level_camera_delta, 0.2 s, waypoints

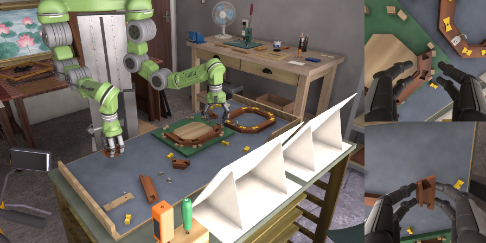R -291 655 1015, -5 100 7, -56 -9 82, 35, tips 18 -25 146, 18 25 146, -18 25 146, -18 -26 146. L 158 658 1287, 8 100 -1, 99 -8 -11, 50, tips 18 33 147, 18 -33 147, -18 -33 147, -18 33 147. Base. Camera 1633, -1 46 89, 100 2 0

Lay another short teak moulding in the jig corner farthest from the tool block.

R500500500500502500486t500514496i500480493m500481494r500520494 L501499499501499500499t500500500i500500500m500499500r500501500 B500495530
